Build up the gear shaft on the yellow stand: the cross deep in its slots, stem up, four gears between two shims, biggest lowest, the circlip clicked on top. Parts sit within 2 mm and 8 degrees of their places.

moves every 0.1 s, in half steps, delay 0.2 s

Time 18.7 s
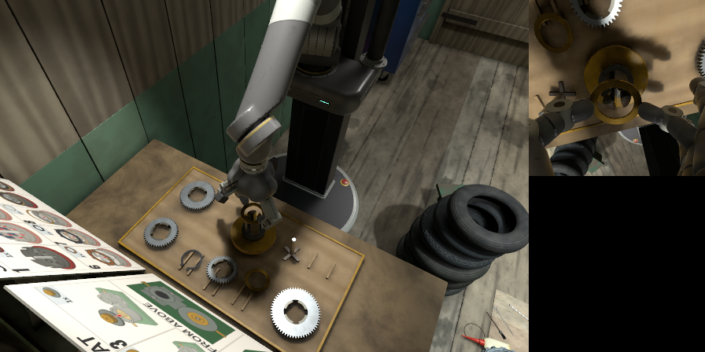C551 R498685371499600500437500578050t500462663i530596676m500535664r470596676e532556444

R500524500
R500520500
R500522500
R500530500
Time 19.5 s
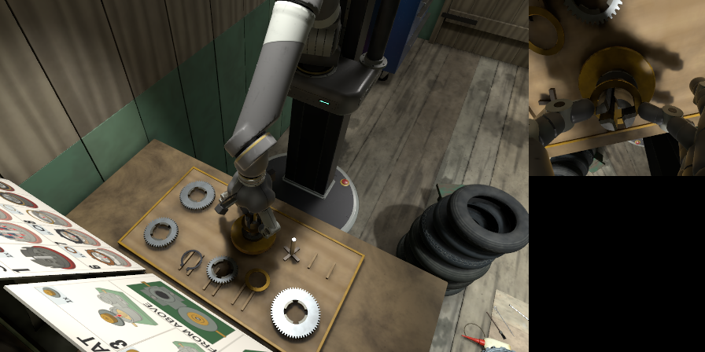C551 R498695371502600500437501578050t500462663i530596676m500535664r470596676e529561439

R501524501
R500514500
R500506500
hold
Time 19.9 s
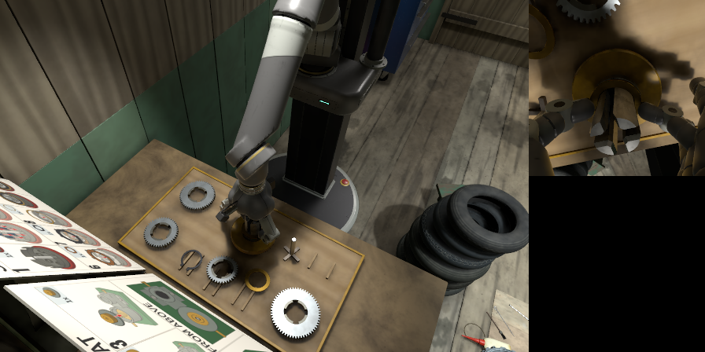C551 R498703371502600500437501578050t500462663i530596676m500535664r470596676e528564435

hold
Rt500507497m500489497
R500500500t500499500m500499500
R500498500t500498503m500501503
R500496500m500503504
R500496500t500499503
R500494500m500501502
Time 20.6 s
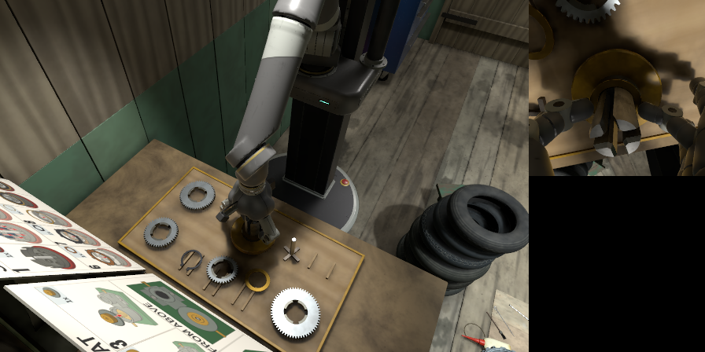C551 R498703371502600500437501578052t500460664i530596676m500536666r470596676e528564435

R500476500t500499501i500508496r500508496
R500454500500498500500i500517490m500501500r500517490
R501434501496486504500t500499500i500521487m500502500r500521487
R503424500492474508500i500519487r500519487
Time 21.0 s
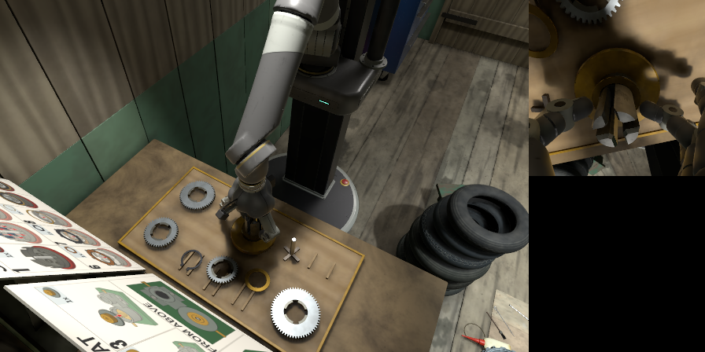C551 R498700371502600500437501578055t500459667i530597676m500538669r470597676e528563436

R508424497489466511500i500513490r500513490
R513428496487460513500i500507494r500507494
R518436493486456511500i500503497r500503497
R523440489483456511500i500504496r500504496
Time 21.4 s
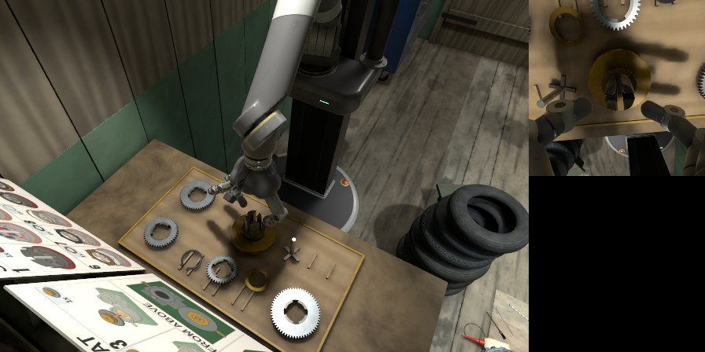C551 R499684371497600493424502565058t500458667i530621660m500539669r470621660e532554447

R527446484482458510500
R532454479482458507500
R538466476482456504500i500503497r500503497
R544478473480456503500
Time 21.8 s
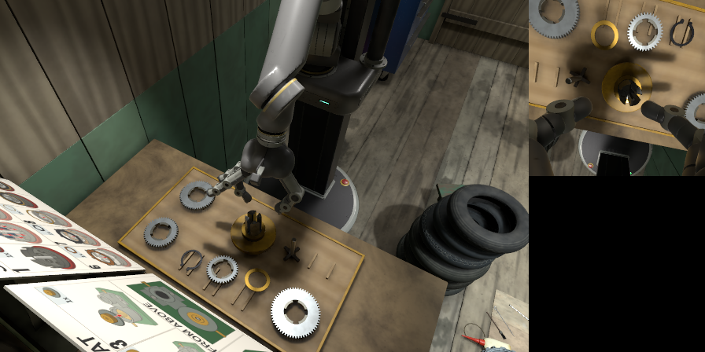C551 R505670367493597476405501532058t500458667i530621660m500539669r470621660e535547460

R547496470479458501500
R547514470480458500500r500503497
R540530474480460497500i500503497
R532540479482462496500
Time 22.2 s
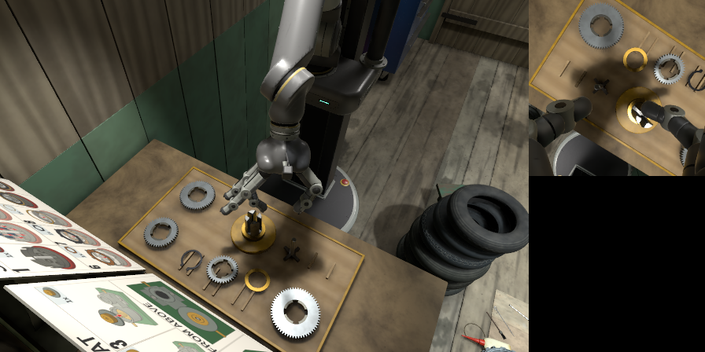C551 R515666361501592461400500498058t500458667i530620661m500539669r470620661e534545466

R524546484483464494500r500503497
R518550487484466493500i500503497
R511554491484468493500r500503497e398540480
R506556494486468492500i500503497r500503497e387552483
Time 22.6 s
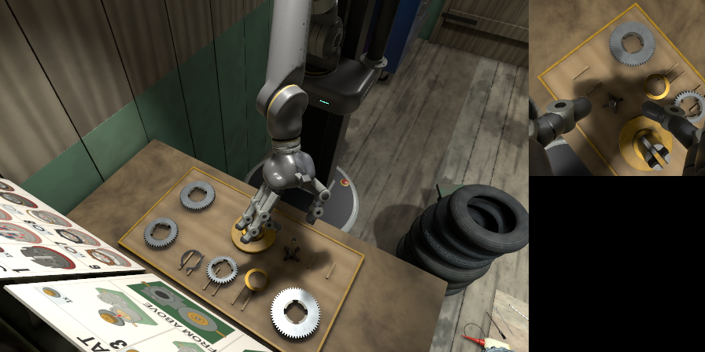C551 R522674356513587452404499472058t500458667i530619662m500539669r470619662e524548462

R503552497487474490500i500503497r500503497e390558489
R500530497490486493500i500503497e429538497
Ri500504496r500505496e470516501
Rr500506495
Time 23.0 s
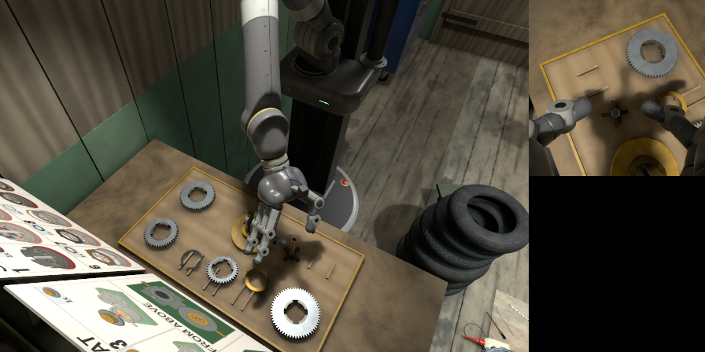C551 R524686355530580449414500450058t500458667i530616664m500539669r470616665e502558458

R499502501501500499500i500506495r500505496
Rr500505496
R500500500r500505496
Rt500502496i500508493m500496492r500505496
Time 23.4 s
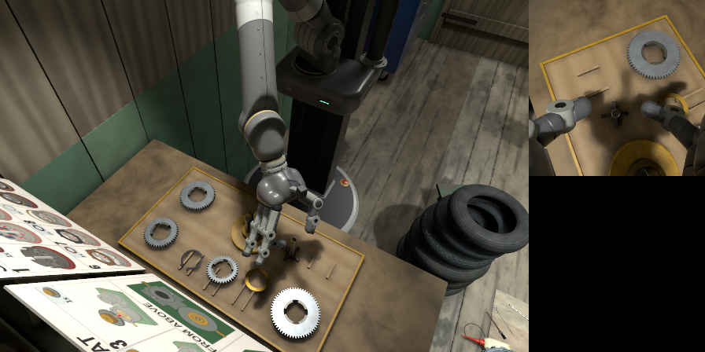C551 R524686355531580448414500449058t500458667i530616664m500540669r470619662e499559458

R500508500t500511491m500489491
R500516500t500511492m500489494
R499518501m500490498
R499518501500502500500t500504498
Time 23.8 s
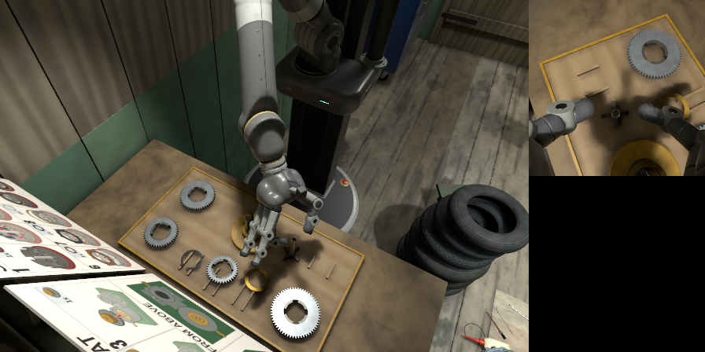C551 R524688355531580448414500449045t500464661i530622660m500532661r470623658e499560458

R499518501t500502500m500495500
R500516500t500503501m500497500
R500516500t500505501
R500518500t500504500i500501498m500498499r500501499
